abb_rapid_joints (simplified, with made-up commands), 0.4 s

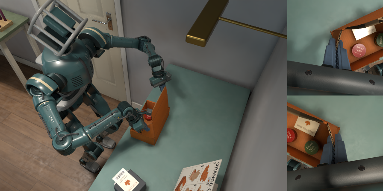R joints 85 34 -82 98 72 -71 23, 551 -78 977, 39 26 -88, 65 -76 7, 2. L joints 65 43 -54 105 63 -87 17, 537 172 982, 41 -19 -89, -55 -83 -7, 2. Torso joints 380. Base. Camera 867 -659 2061, -31 55 -78, 89 46 -3
T_ROB_R: MoveAbsJ [84.8,34.5,-82.1,97.9,72.2,-71.3,22.8], v10, fine, tool0;
T_ROB_R: g_MoveTo 2.3;
T_ROB_L: MoveAbsJ [64.7,42.8,-54.3,105.1,63.3,-87.5,17.4], v10, fine, tool0;
T_ROB_L: g_MoveTo 2.2;
Set_torso [379.8];
Set_base [0.0,0.0,0.0];

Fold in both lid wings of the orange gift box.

T_ROB_R: MoveAbsJ [85.3,31.8,-83.9,103.2,61.8,-76.5,52.2], v60, fine, tool0;
T_ROB_R: g_MoveTo 0.0;
T_ROB_L: MoveAbsJ [63.7,39.7,-55.7,111.0,51.9,-93.2,43.7], v60, fine, tool0;
T_ROB_L: g_MoveTo 0.0;
Set_torso [376.4];
Set_base [0.1,0.1,0.0];
